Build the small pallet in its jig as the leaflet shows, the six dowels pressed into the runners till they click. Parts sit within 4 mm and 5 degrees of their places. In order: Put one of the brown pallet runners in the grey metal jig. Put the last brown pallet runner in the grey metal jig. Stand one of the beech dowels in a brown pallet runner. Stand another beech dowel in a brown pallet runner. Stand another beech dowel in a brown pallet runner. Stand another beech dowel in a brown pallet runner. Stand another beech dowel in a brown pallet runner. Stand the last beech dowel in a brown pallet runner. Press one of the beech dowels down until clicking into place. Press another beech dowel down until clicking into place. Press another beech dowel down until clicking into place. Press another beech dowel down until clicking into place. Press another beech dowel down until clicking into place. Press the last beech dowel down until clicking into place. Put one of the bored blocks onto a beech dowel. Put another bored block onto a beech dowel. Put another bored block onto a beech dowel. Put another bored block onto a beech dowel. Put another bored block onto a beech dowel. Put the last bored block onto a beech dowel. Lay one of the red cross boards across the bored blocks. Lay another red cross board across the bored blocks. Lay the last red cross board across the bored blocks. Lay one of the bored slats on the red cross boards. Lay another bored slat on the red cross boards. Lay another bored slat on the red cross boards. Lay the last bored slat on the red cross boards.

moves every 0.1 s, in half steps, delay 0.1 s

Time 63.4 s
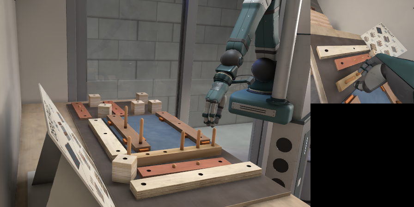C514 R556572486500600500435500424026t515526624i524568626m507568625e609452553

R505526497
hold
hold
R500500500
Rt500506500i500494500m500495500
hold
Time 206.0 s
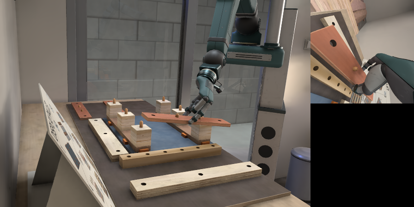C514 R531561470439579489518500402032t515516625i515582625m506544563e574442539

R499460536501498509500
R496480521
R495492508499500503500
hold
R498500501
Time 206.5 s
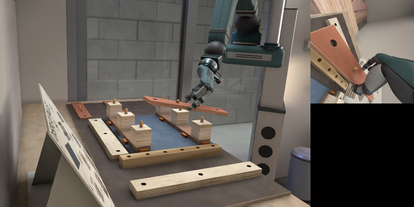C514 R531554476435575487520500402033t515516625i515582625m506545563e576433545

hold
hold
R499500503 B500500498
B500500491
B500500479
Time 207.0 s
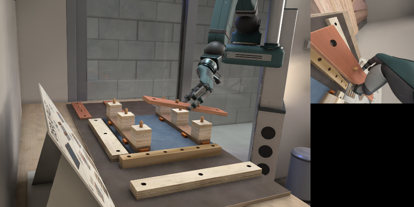C514 R530554477435575487519500402033t515516625i515582625m506545563e576433545

R498498501 B500500466
B500500455
B500500445
R499500503 B500500437
B500500430
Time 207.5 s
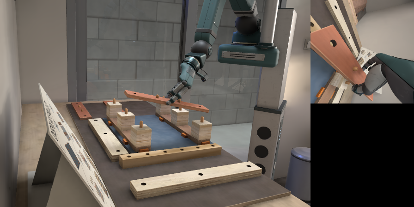C514 R513554492434575497504500400033t515516625i515582625m506545563e569433552

B500500425
B500500420
B500500418
B500500417
B500500419
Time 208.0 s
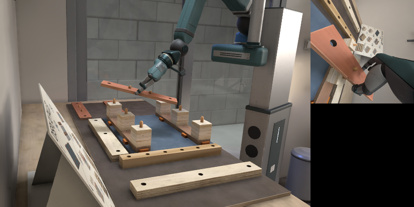C514 R487554528436575516477500403033t515516625i515582625m506545563e558433569

B500500421
Rt499513498i501486499 B500500426
B500500432
B500500439
R500498500 B500500448
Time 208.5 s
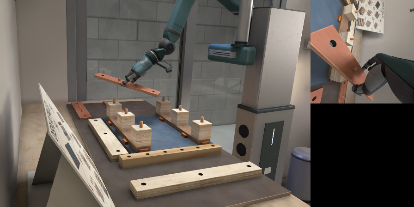C514 R473554567442575532452500413033t514516624i515582626m506545563e552433588

B500500459
B500500470
R502500499 B500500482
B501500492
R501500497 B508500499
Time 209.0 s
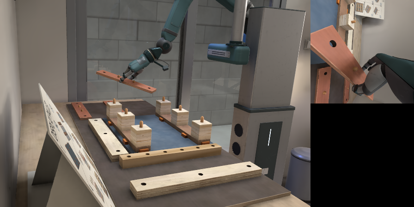C514 R470554585446575539442500419033t514516624i515582626m506545563e551433598

B520500501
B533500501
B545500500
B555500500
B561500500
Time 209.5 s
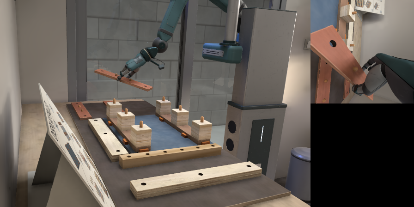C514 R464554598446575539442500419033t514516624i515582626m506545563e546433610

B565500501
B566500501
B564500500
B558500500
R502498499 B550500500
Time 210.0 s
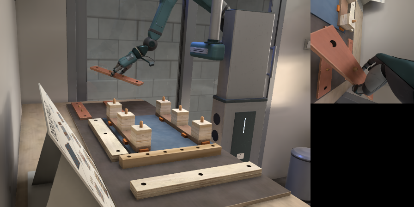C514 R452554629446575539442500419033t514516624i515582626m506545563e534433640

B539500500
B526500500
B513500500
B503500504
B499500514
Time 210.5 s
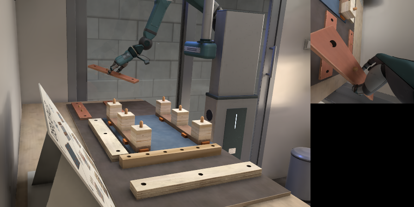C514 R447554643446575538442500419033t514516624i515582626m506545563e528433657

B499500526
R500498500 B500500538
B500500548
R501500497 B500500558
B500500567
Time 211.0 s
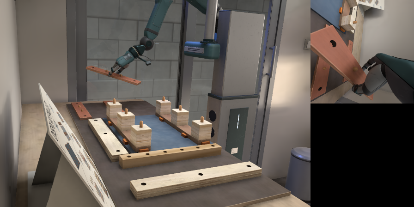C514 R450554624442575532452500412033t514516624i515582626m506545563e528433649

R502500499 B500500574
B500500578
R502498499 B500500581
B500500583
B500500582
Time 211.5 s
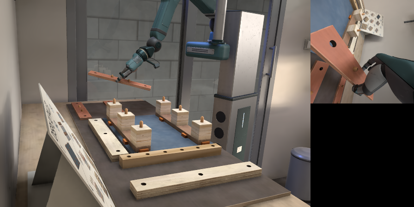C514 R465554584436575515478500402033t514516624i515582626m506545563e533433630

B500500580
R501498502500500500500 B500500576
B500500571
B500500563
B500500554
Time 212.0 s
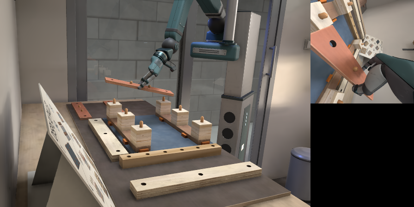C514 R491554549434575497505500400033t514516624i515582626m506545563e544433612

B500500544
B500500533
R499500503 B500500522
Rt501513498
R497500502
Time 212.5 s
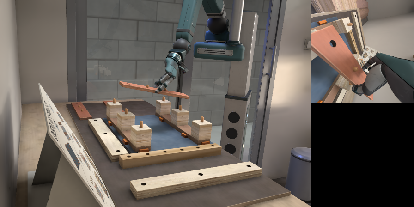C514 R505554536435575488518500402033t514516624i515582626m506545563e551433604

R498498501
hold
hold
hold
R502502487500498500500
R503508475
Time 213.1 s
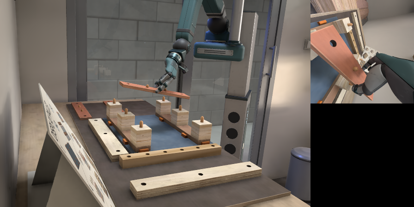C514 R505554536435575488518500402033t515516624i515582626m506545563e551433604

R503520477500498500500
R501528490
R501522497
hold
R503500501
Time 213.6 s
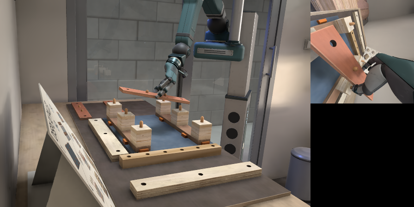C514 R505559533435575488519500402033t515516624i515582626m506545563e551438601

hold
hold
hold
R502510511498500501500
R503518520497500502500
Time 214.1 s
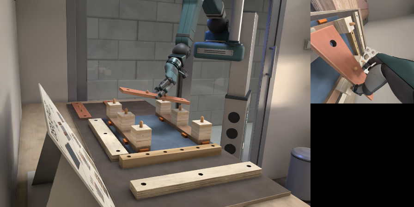C514 R505559533435575487519500402033t515516624i515582626m506545563e551438601

R502522518
R500520507498500501500
R498524501
R497526499
R496528500499500503500
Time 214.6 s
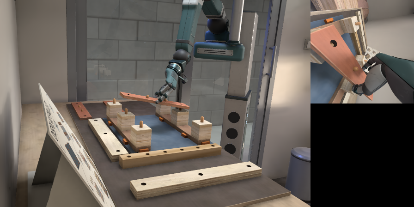C514 R505565535434574487519499402033t515516624i515582626m506545563e549442599

R496530500
R498530501
R500528500
R500524500
R500520500
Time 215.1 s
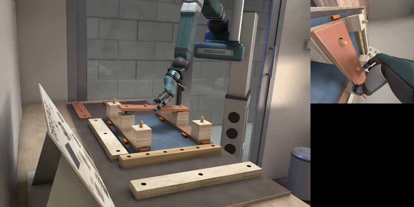C514 R505573535433573486519499402032t515516624i515582626m506545563e547448597

R500512500
R501504502
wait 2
Rt501510499i500490499
Rt500503500i500497500
Rt500499500i500501500
Rt500497500i500503500
Rt500495500i500505500
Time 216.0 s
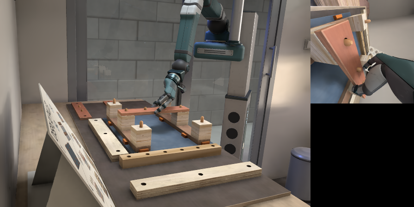C514 R505575535433573486519499402035t514514625i515584626m506545563e547451596

Rt501488500i500508500m500499505
Rt501491500i500504500m500499506
Rt501495500i500501500m500500506
R500496500m500500506
R498476501i500499500m500500505
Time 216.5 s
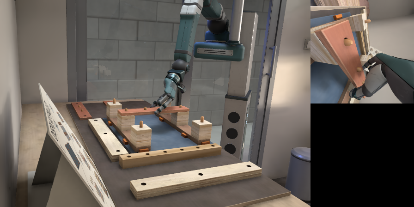C514 R505575535433573486519499402048t515504625i515590626m506544569e547451596

R496454505499502498500
R484444524498510492500m500500502
R470450547498520485500
R458468561496526482500
R454490566496530482500
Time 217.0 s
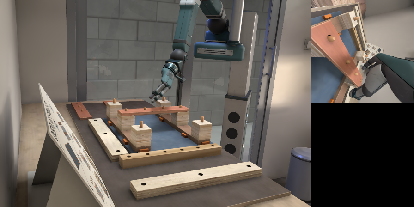C514 R501564541437577491509496400047t515504625i515589626m506544574e547441601

R452504567495532480500
R450510568495532480500
R450512568496532482500
R452512567494532483500
R454512566494532483500
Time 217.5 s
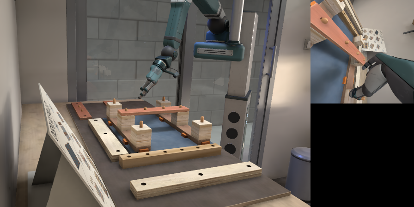C514 R490566559451587503480492402047t515504625i515589626m506544574e539438609

R454512566494532483500
R452512567492532484500
R452512567492532484500
R453514569492534484500
R455514568491534485500
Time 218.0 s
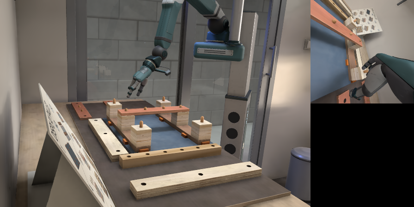C514 R479569576467594509452491413047t515504625i515589626m506544574e531439617

R455518568492532486500
R454520566492532486500
R454522566492534486500
R455524568492534486500
R455524568490534487500
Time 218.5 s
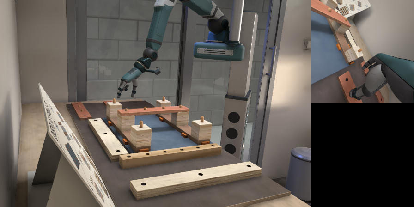C514 R468575592483598508427493432047t515504625i515589626m506544574e523442625

R455526568490534487500
R455526568491534489500
R457526568491532489500
R458524566491532489500
R462522561492530491500
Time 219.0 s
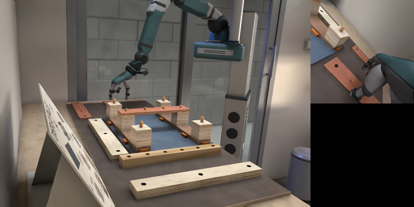C514 R457582609495600503410497457047t515504625i515589626m506544574e515447634

R470516547493522493500
R479512534495516496500
R488506519
hold
R499500503500500500500
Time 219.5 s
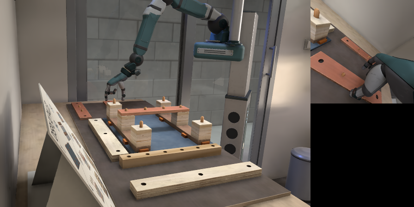C514 R452585617500600498404500472047t515504625i515589626m506544574e511452640

R501500502
R501502502
R500520500
R500538500
R502544499
R500538500
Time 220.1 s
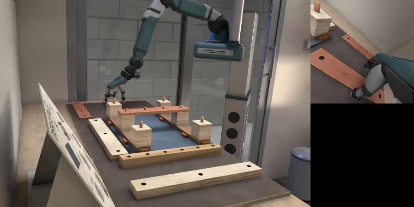C514 R452590617501600498404500472047t515504625i515589626m506544574e510455640

R500530500
R501524502
R501514502
R500506500
hold
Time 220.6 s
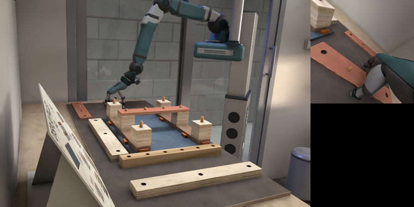C514 R452597617500600498404500472047t515504625i515589626m506544574e509462639

hold
Rt500504500i500496500
hold
Ri500496500
Rt500503500i500496500
Rt500503500i500496500
Rt500503500i500495500
Rt500503500
Rt500503500i500495500
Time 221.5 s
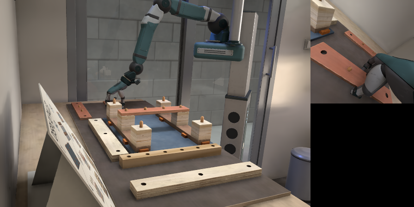C514 R452596617500600498404500472038t515510625i515582626m506544574e509462639

Rt500503500i500495500
Rt500503500i501500500
Rt500504500i500501500
Ri500495500
Rt501507499i501489499m500500497
Rt501512499i502484498
R500496500m500500497
R500476500t501514498i501485498m500500497
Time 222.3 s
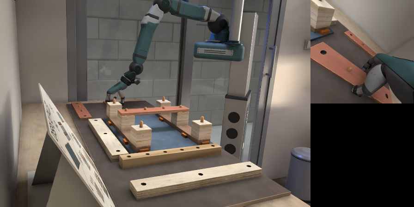C514 R452596617500600498404500472033t515513624i515578625m506544572e509462639

R500448500m500500497
R504420495500498500500i501486498m500500497
R509404488501494502500m500500497
R515396474503490501500
R522398463504486502500m500500497
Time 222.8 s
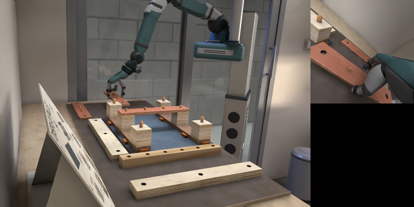C514 R453579615499600499405499470033t515513624i515578625m506544567e513449640

R535414443505478504500
R548436426508470505500m500500497
R556456412509466506500
R559466405509464506500
R559472405508464509500
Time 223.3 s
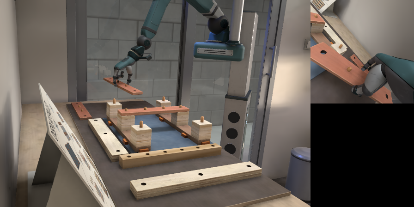C514 R464561599494600504415497448033t515513624i515578625m506544563e525432634

R560474407508462509500
R562474406508462509500
R564474405505464509500
R562474403505464509500
R564474405506464510500
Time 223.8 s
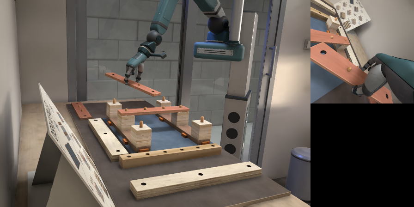C514 R478555575484598507437495423033t515513624i515578625m506544563e535427624

R564478405506462510500
R565480404505464511500
R564480402505464511500
R567482403503464512500
R567484403503464512500
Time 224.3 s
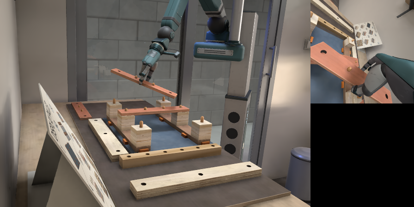C514 R493549551472596506466495406033t515513624i515578625m506544563e545426615

R569484402503464512500
R567484403503466512500
R567484403503466512500
R567484403501466513500
R567482403501468513500
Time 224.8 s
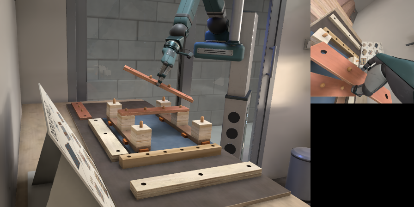C514 R509545526460591498497497400033t516513624i515578625m506544563e554429606

R566484405501468513500
R565484406501470513500
R563492412499472514500
R557502421498476513500
R538524451500484507500
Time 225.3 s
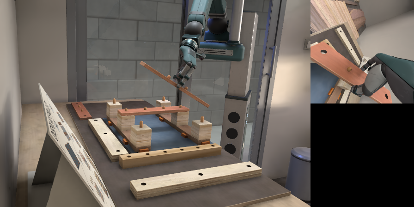C514 R524542501450586487524499403033t516513624i515578625m506544563e562435598

R516538481
R505530497
hold
R503500501
hold
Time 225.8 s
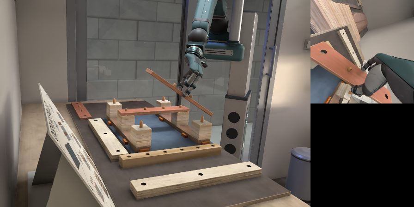C514 R527548497449585485528500404033t516513624i515578625m506544563e563441593

R501502502
R500512500498500501500
R500522500497500502500
R500524500
R499522503
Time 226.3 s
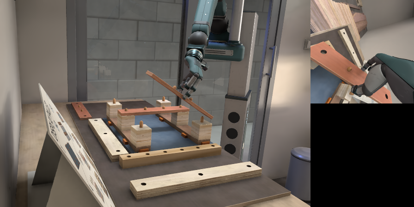C514 R527551496449584484528499404033t516513624i515578625m506544563e563443592

R498518501
R496522500
R486534497499500503500
R480544494498500504500
R480550494498500504500
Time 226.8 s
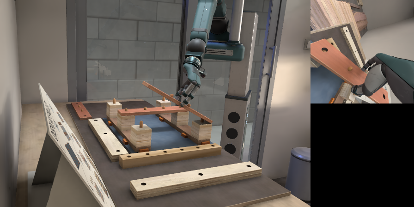C514 R525558496448584484528499404033t516513624i515578625m506544563e562448590

R483548496499500503500
R489538497499500503500
R493528500
R496516500
R498506501
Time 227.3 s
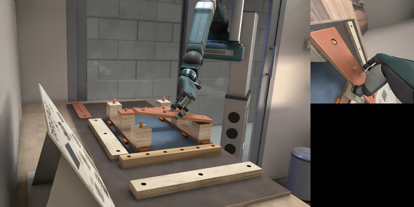C514 R522568495446583483528499404033t515513624i516578625m506544563e560458587

hold
hold
hold
R500492500
R500488500499498503500
R500500500
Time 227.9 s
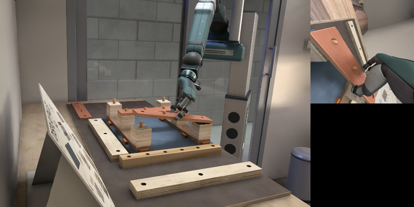C514 R522568495446582483528499404033t515513624i516578625m506544563e559458587

R497516499
R496526500
R496528500
R498524501
R501518502
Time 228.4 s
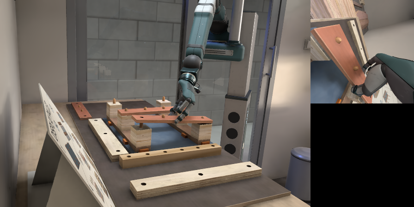C514 R522572495445582483529499404033t516513624i516578625m506544563e559462586

R501510502
hold
R498500501
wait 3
Rt500507499i500493499
Rt500499500i500499500
Rt500498500i500502500
Rt500496500i500504500
Rt500491500i500510500m500500503
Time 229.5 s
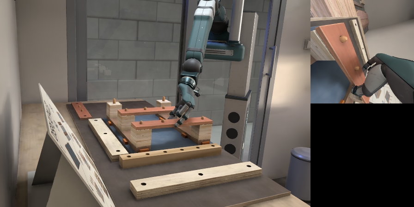C514 R522575495445582482529499404035t515511624i516579625m506544563e559464586

Rt500493500i500510500m500500506
R500500500t500496500i500506500m500500506
Rm500500506
R500486500m500500505
R499462503t500501500m500500504
